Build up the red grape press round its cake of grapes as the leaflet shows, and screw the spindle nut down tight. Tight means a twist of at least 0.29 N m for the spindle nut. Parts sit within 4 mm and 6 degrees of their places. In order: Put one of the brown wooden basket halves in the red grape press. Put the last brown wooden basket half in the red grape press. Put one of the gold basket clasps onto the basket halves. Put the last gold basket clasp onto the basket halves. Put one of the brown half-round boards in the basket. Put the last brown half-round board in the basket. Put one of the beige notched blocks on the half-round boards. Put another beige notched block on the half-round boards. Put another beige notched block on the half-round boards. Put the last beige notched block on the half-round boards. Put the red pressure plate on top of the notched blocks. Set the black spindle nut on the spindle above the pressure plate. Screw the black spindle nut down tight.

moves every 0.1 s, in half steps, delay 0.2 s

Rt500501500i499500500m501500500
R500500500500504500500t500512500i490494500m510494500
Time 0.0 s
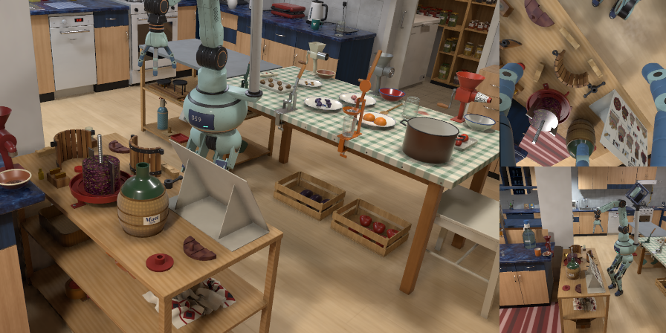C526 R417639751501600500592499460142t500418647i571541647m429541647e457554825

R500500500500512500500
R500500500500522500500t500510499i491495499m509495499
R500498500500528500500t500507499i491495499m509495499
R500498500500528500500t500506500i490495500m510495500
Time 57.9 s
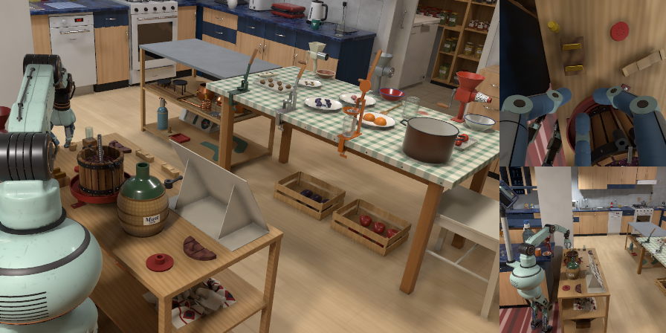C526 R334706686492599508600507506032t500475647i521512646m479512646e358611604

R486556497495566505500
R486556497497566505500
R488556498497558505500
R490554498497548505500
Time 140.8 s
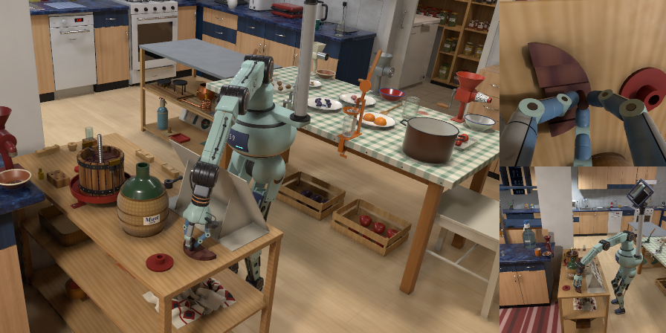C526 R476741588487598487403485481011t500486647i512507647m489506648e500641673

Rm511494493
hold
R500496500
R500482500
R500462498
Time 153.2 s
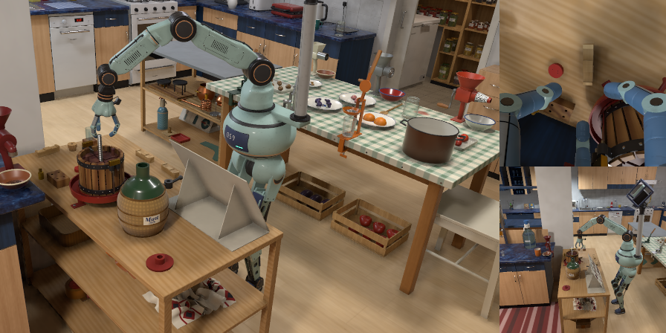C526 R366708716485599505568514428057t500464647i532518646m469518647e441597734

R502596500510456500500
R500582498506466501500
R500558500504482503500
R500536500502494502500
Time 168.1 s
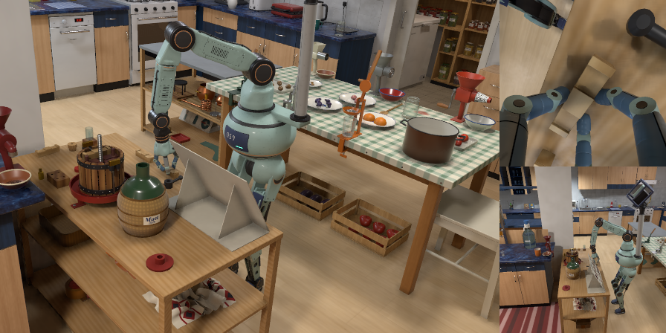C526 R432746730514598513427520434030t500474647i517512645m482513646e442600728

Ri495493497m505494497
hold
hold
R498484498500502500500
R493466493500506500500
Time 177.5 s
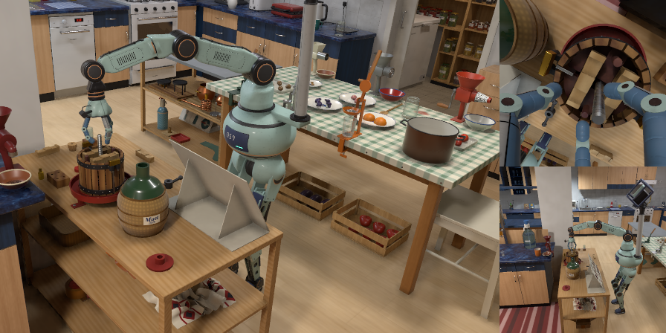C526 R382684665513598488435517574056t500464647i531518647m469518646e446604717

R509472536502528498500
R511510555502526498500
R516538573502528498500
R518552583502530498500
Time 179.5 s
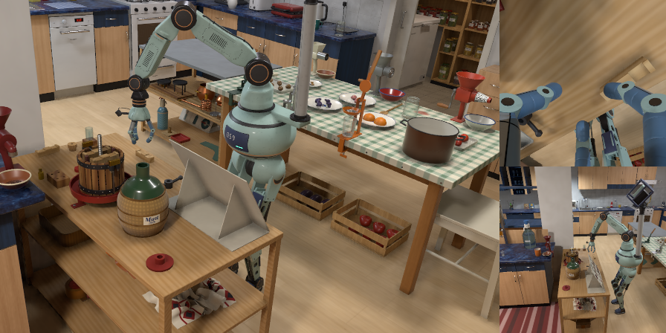C526 R399722748503599485548512587057t500464647i531518647m469518646e442585757

R513554558500520498500
R506544532502512500500
R504532511
R502516502
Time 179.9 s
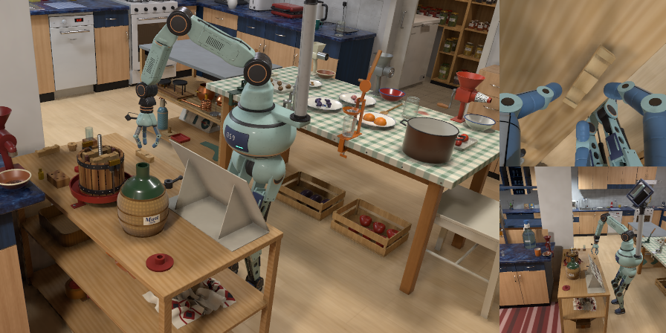C526 R402734764501599485564511576057t500464647i531518647m469518646e437593767

hold
hold
R499506494500502500500
R498514489
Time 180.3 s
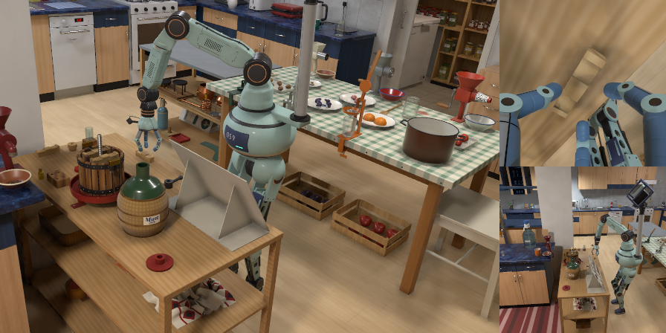C526 R402739765501599486566510575057t500464647i531518647m469518646e436597768

R498524491
R498530498t500507500i495497500m505497500
R500526500t500513500i490494500m510494500
R502520500t500513500i490494500m510494500
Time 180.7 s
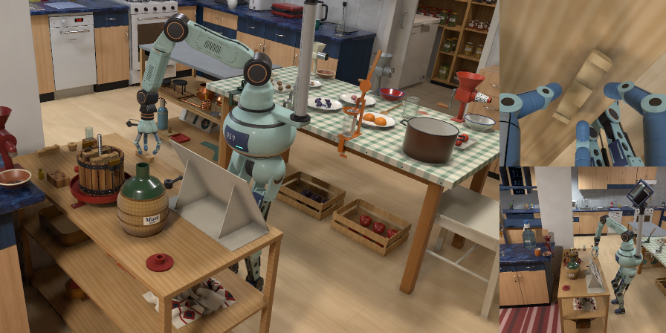C526 R402742764501599486566510574056t500464647i531518647m469518646e435599767

R500512500t500506500i491495500m509495500
R498504500t500501499i499500500m504497500
Rt500504498i499498499m501498499
R498500498t500508497i495496497m504496497
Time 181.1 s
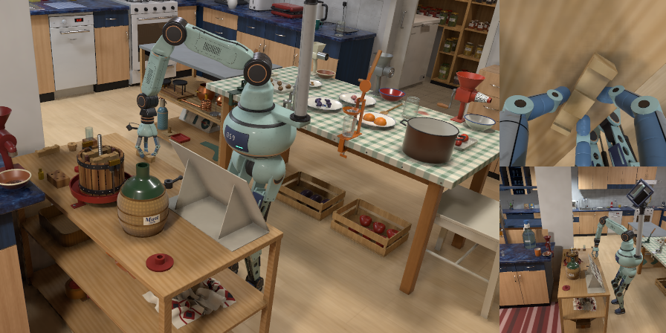C526 R402746764501599486566510574035t500474648i521513647m479514647e433603767

Rt500511497i490493496m508494496
R500500498t500512496i489492495m510493495
hold
hold
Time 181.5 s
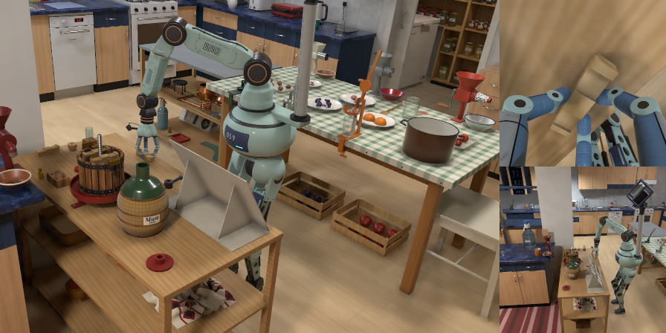C526 R402746764501599486566510574030t500476647i518513645m482513645e433603767

Ri495493497
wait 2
R498482498
R494462491
R483444472498502500500
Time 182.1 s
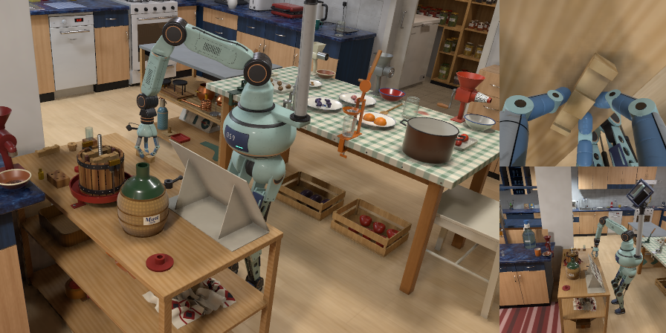C526 R402746763501599486566510574027t500476647i515513645m485513644e433603767

R473432452498502502500
R463420440
R462416435498500502500
R460414435498502502500
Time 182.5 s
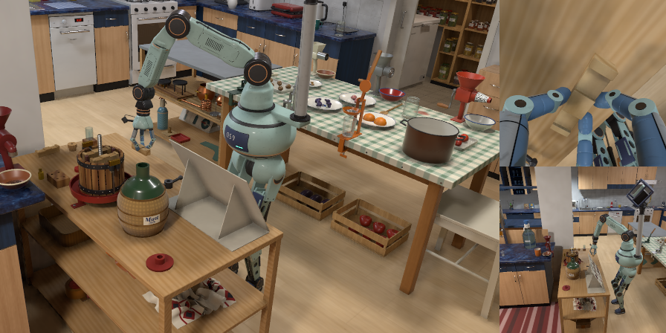C526 R396730754499599485567512574027t500476647i515513645m485513644e438592761

R460414435497502504500
R460416433
R460414433496500501500
R460414435496500501500
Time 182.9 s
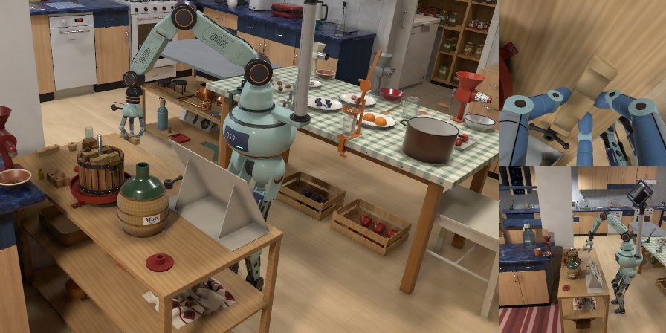C526 R388711739497599483567514573027t500476647i515513645m485513644e444582753

R460414435497502504500
R460416433497502504500
R461418431
R461420427497500504500
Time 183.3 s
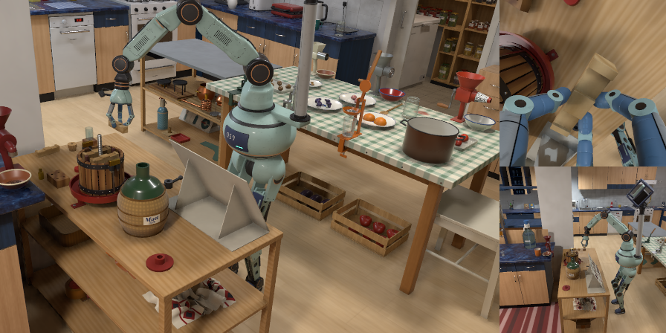C526 R380694726495598482568517572027t500476647i515513645m485513644e448578749

R465426422
R468436412495502503500
R472446405495502503500
R478456396
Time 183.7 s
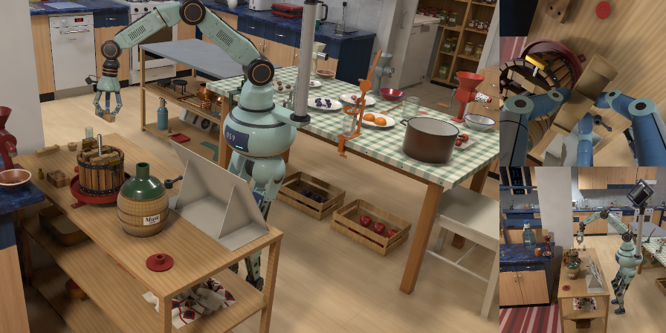C526 R372677709494598480567519571027t500476647i515513645m485513644e451576743

R483468393497502504500
R487480389495502503500
R490490388495500503500
R493510393495500505500
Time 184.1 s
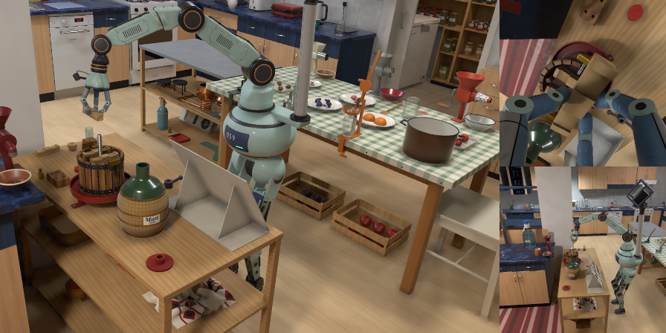C526 R368669686491597478568522570027t500476647i515513645m485513644e450582734

R497532404
R497560430497502504500
R500586457497502504500
R510588490
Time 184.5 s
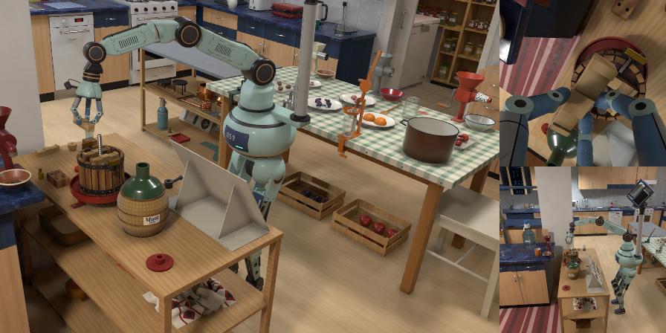C526 R367675663489597476568525569027t500476647i515513645m485513644e447597720

R522576514498500502500
R526550523498500502500
R522530521
R512512511
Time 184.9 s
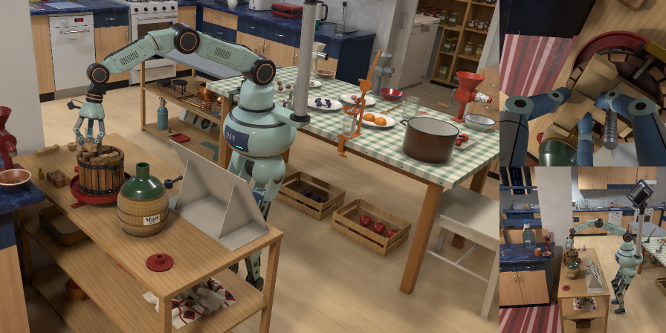C526 R370691663488596475568526568027t500476647i515513645m485513644e447598720

R505504503
hold
hold
hold
R502504500
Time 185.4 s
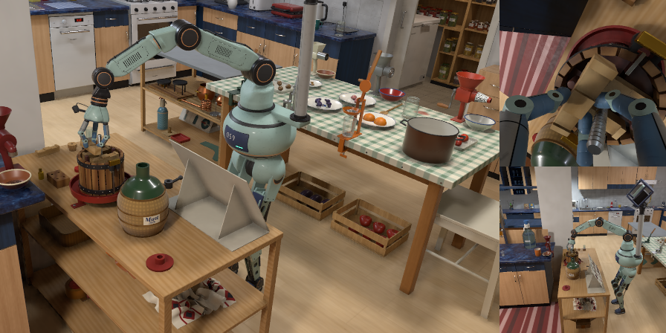C526 R372693665488596475568527568027t500476647i515513645m485513644e448596720

R506508501498500502500
R506510499
R506508499
R506510499
R506508501498500502500
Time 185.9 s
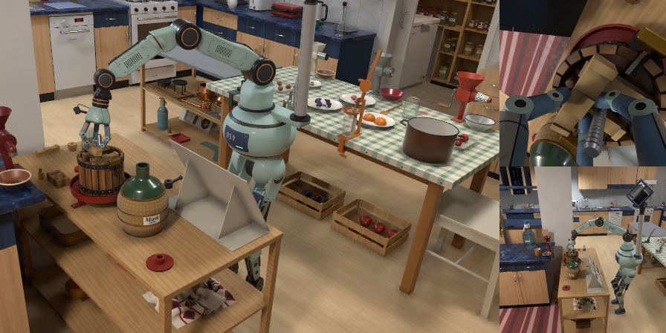C526 R373694665487596474568528568027t500476647i515513645m485513644e448595720

R506508501
R502510500
R500512500
R500508500502500498500
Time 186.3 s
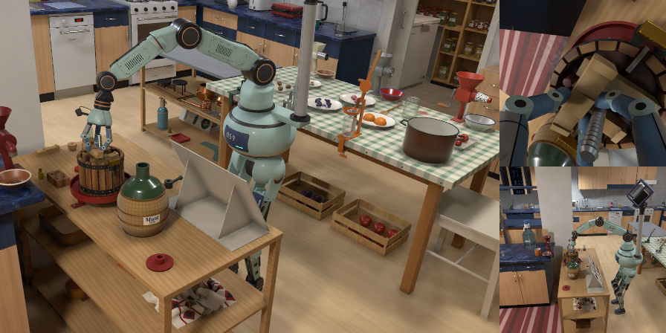C526 R374696665486595473568529568027t500476647i515513645m485513644e449595720

R502502502505500497500
R500500500508500491500
R496500497513500486500
R495504495515500485500
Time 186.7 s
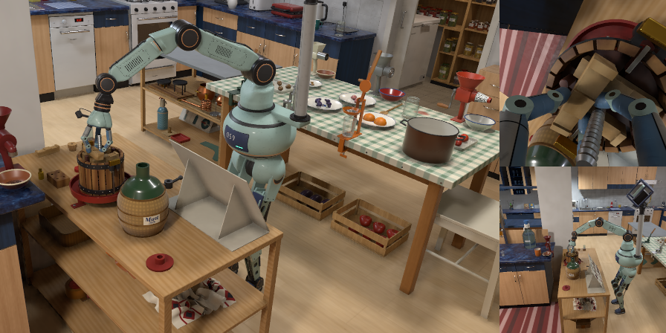C526 R375698665488596475568527568027t500476647i515513645m485513644e448596720

R497504495513500488500
R498506500
R500510500502500498500
R500498500500500500500
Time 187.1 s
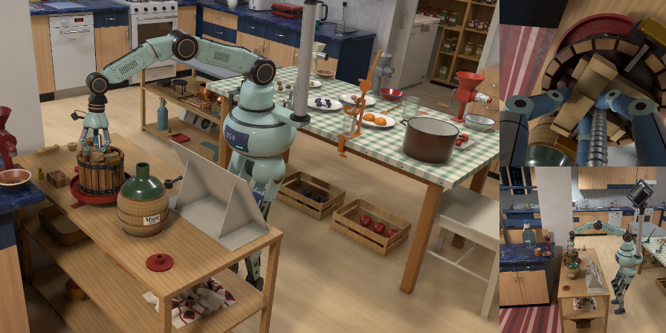C526 R374699664497599484570513570026t500476647i515513645m485513644e445606717

R500498500
hold
hold
hold
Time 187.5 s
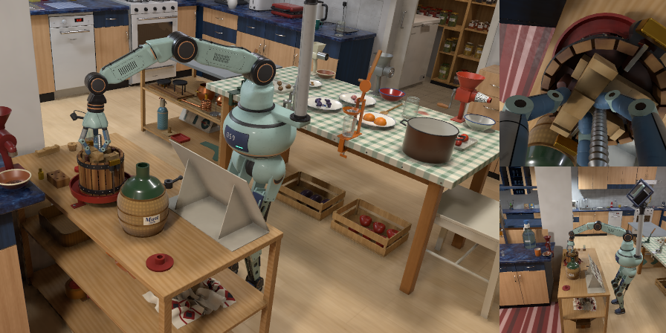C526 R374699664498599485570513571026t500476647i514513644m486513644e445607717

hold
Rt500511496i496494498m503494499
R502500502t500506497i500496499m499497500
Rt500499499i507500501m493500502
Rt500495499i511503502m489503502
Rt500495500i512503502m488503502
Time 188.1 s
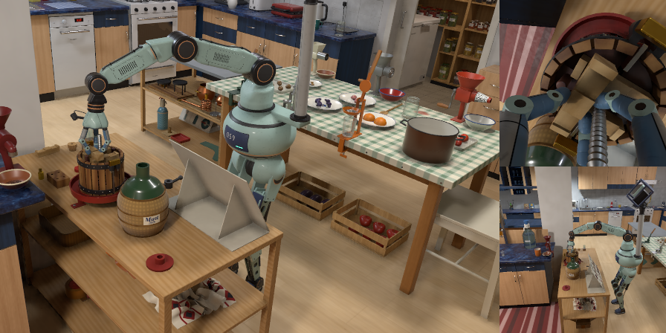C526 R374699664498599484570513571027t500475647i515513644m485513644e445607717

Rt500495500i510502502m491502502
Rt500498500i505501501m496501501
Rm499500500
Rt500501500m501500500
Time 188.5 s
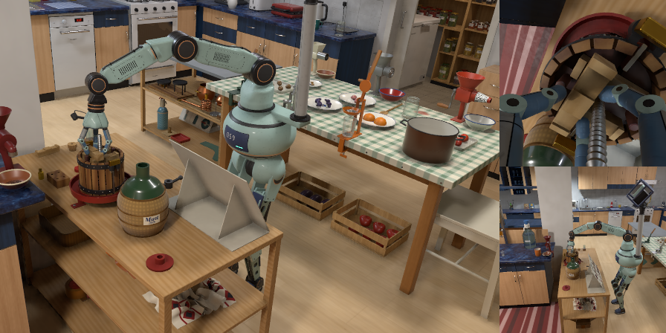C526 R374698664498599485570513571045t500469647i526515646m473515647e445607717

hold
R502500502
Ri503501501
hold
R502500500
R502496500
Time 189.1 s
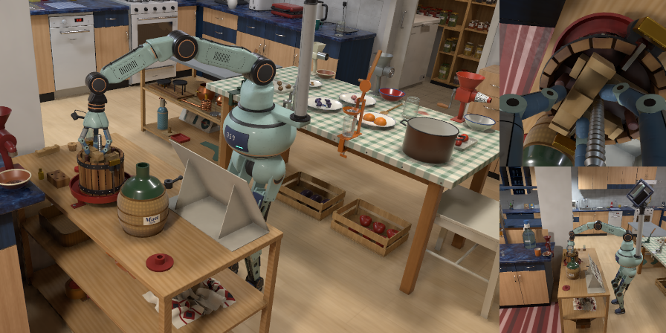C526 R374698665497599485570513571045t500470646i527515647m474515647e445606717

R500492500i501501500
R500490500i499500500
R500484500
R500478500i498500500
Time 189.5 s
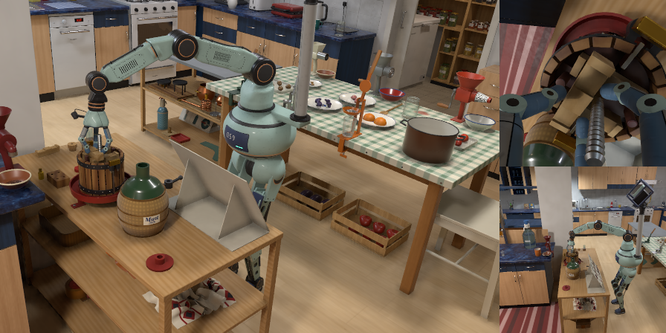C526 R375697665497599484570513571046t500470646i528516647m474515647e446605717

R500476500
R500478500
R500486500
hold
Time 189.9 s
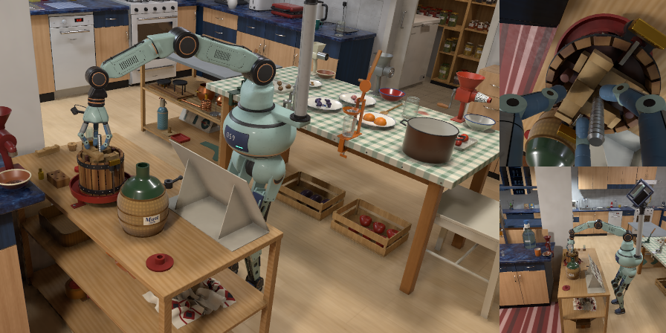C526 R375692665497599484570513570045t500470646i527516647m474515647e446602718

hold
R500498500
R500488500
R500474500
R498456500
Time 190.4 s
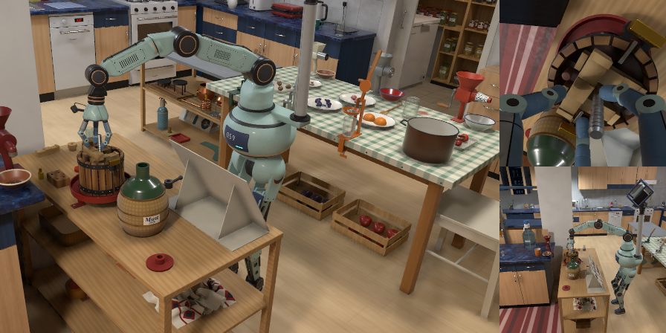C526 R375691665498599485570513571045t500470646i526516647m474515647e447602718

R498442500
R500436500
R500440500
R500454500
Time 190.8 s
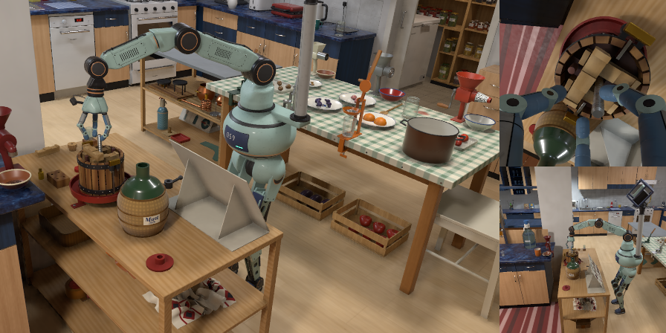C526 R374682665497599484570513570045t500470646i526516647m474515647e448598718

R500472500
R500486500
hold
hold
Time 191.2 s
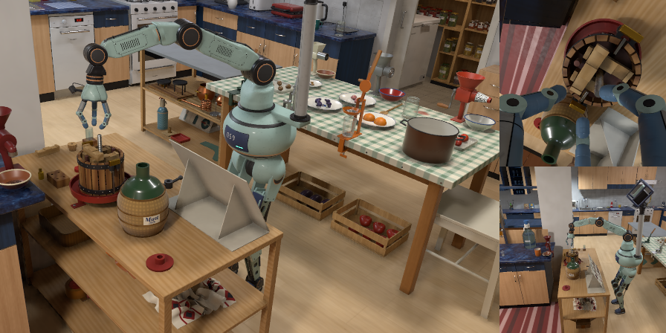C526 R374672665497599484570513571045t500470646i526516647m474515647e449595719

hold
B500499500
B500497500
B500493500
B500489500
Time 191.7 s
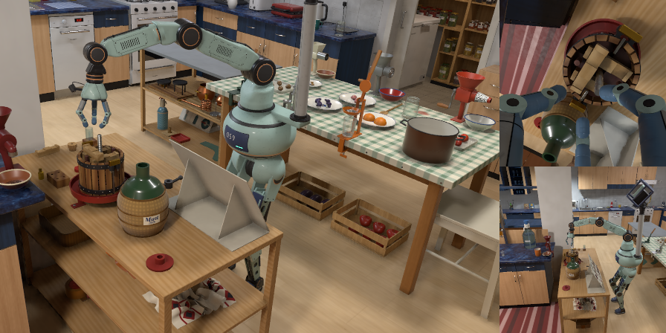C526 R374671665498599485570513571045t500470646i526516647m474515647e449595719

B500486500
B500482500
B500479499
B500476499
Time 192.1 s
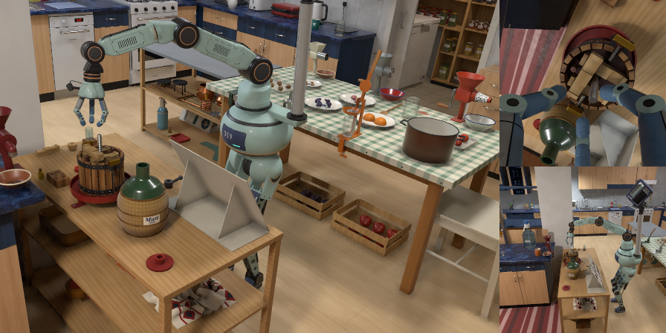C526 R370671669497599485570513571045t500470646i526516647m474515647e444595724

B500474500
B500472500
B500469499
B500467499
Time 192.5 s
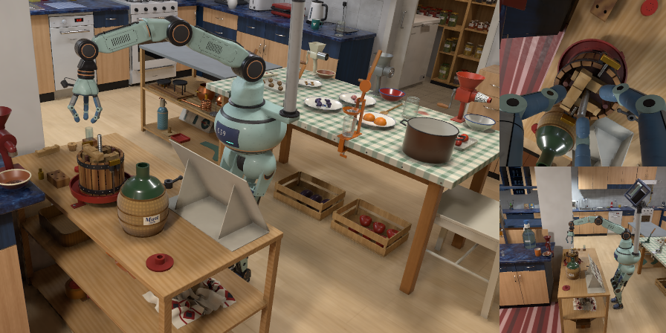C526 R363671676498599484570513570045t500470646i526516647m474515647e438595730

B500465500
B500464500
B500463499
B500462499
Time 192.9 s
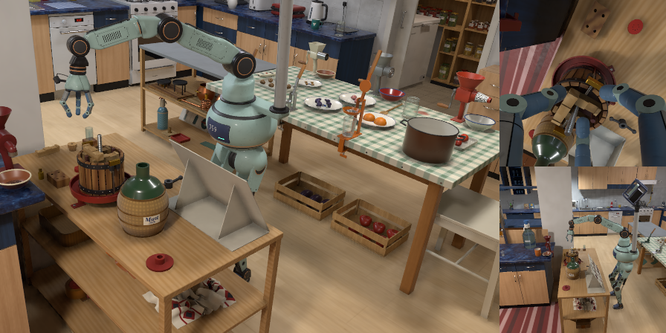C526 R350671688498599484570513570045t500470646i526516647m474515647e425595742

B500462500
B500462500
B500463499
B500463499
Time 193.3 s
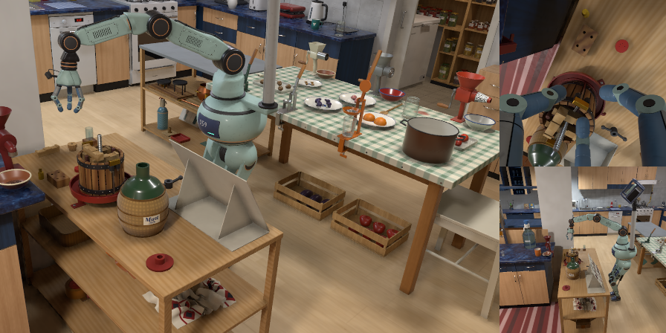C526 R338671700498599484570513570045t500470646i526516647m474515647e412595754

B500464499
B500466500
B500468500
B500470500
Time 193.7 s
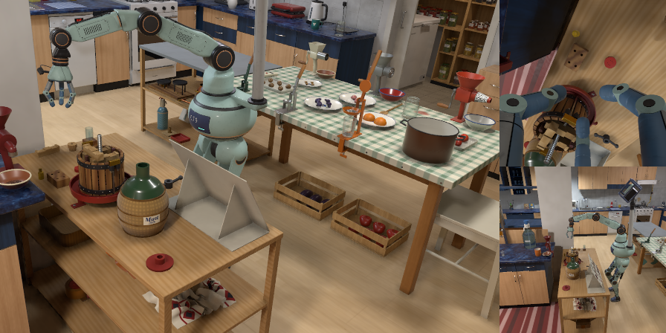C526 R326671712498599484570513570045t500470646i526516647m474515647e401595765

B500472499
B500474499
B500478500
B500481500
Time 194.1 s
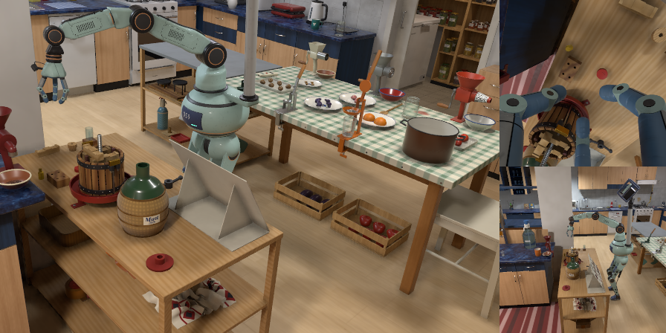C526 R318671720497599484570513570045t500470646i526516647m474515647e394595772

B500484500
B500487500
B500490500
B500494500
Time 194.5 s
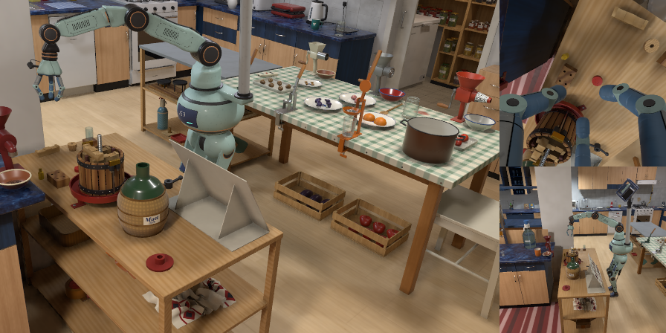C526 R312671725497599484570513570045t500470646i526516647m474515647e387595779

hold
hold
hold
hold
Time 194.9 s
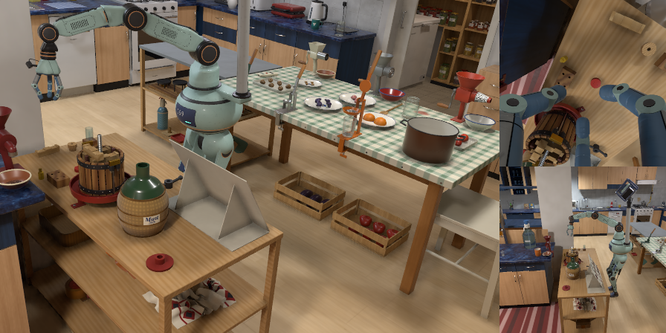C526 R310671727497599484570513570045t500470646i526516647m474515647e385595781

hold
hold
hold
R497512505502490502500t500494500i505502500m495503500
R491528513503478505500
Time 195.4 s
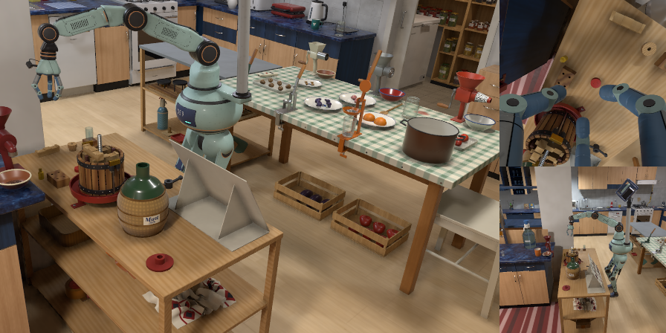C526 R310671727497599484570513570045t500470646i526516647m474515647e385595780

R485546524505464505500
R480562531507452507500
R477574534508444510500
R475578536508440512500
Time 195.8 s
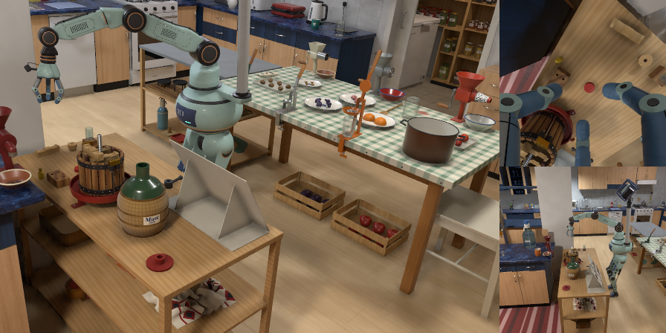C526 R308677730497599486558513581055t500464647i531517647m469518647e384597781

R474580540510436512500
R476578540510436510500
R476580538510436510500
R474580538510438510500
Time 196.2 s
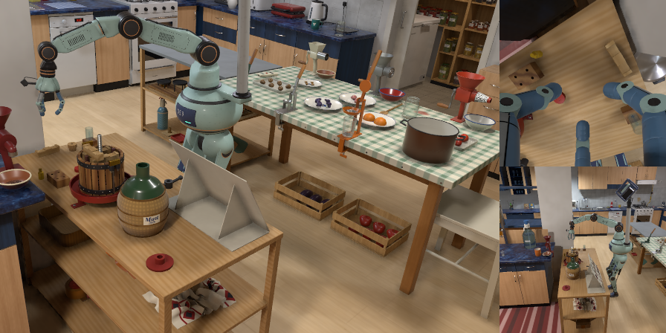C526 R302696739494599491509509599057t500464647i531518647m469518647e378608783

R474580540510438510500
R474580540511438508500
R474580538511436508500
R474580538511438508500
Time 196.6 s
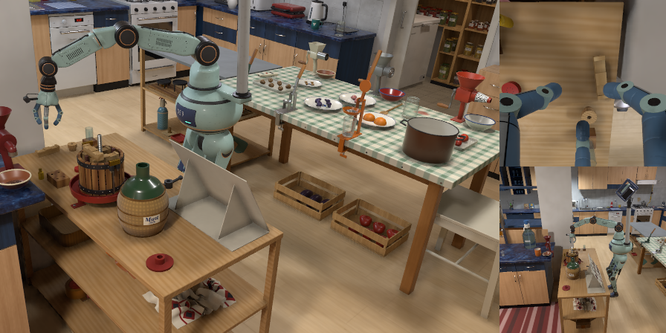C526 R297712746491599495467502594057t500464647i531518647m469518647e375616784

R479574533511446508500
R484568527509456508500
R491554516505474505500
R495538507502490502500
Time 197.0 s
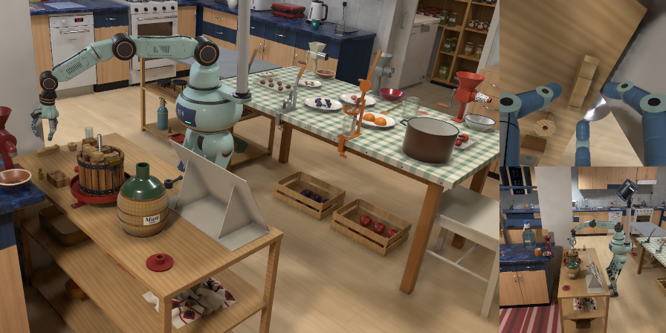C526 R292729754487599497429493570057t500464647i531518647m469518647e372630787

R498520502
hold
hold
R500500498
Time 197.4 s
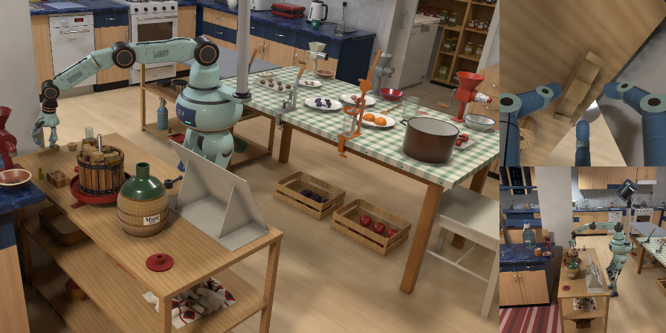C526 R290738757486599498421490560057t500464647i531518647m469518647e372638788

hold
R496510501500498500500
R491518504
R495528503500498498500
R498532500t500506500i494497500m506496500
